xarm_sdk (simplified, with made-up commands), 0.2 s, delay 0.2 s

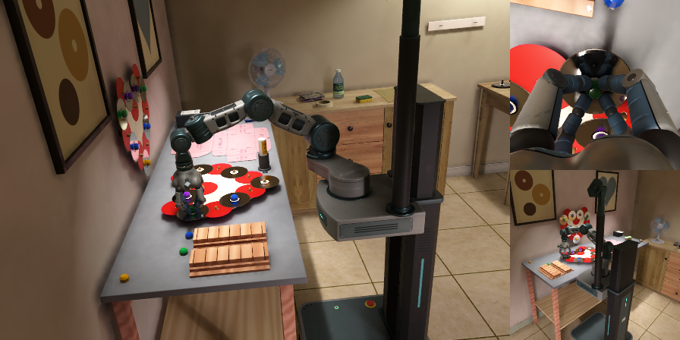R 624 -59 42, 0 0 -100, 81 -59 0, 20, tips 0 -19 156, 19 0 156, 0 20 157, -20 0 156. Base. Camera 390 1329 793, -1 -91 -41, -100 5 -9
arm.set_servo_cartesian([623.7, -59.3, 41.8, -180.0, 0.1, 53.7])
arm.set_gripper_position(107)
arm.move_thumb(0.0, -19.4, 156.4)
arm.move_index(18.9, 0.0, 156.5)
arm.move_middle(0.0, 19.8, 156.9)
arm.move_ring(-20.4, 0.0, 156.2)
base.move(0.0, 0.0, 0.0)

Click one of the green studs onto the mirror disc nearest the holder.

arm.set_servo_cartesian([623.7, -59.3, 44.8, -180.0, 0.0, 53.7])
arm.set_gripper_position(150)
arm.move_thumb(0.0, -24.4, 156.9)
arm.move_index(24.0, 0.0, 156.8)
arm.move_middle(0.0, 24.9, 157.2)
arm.move_ring(-25.4, 0.0, 156.7)
base.move(0.2, 0.0, 0.0)
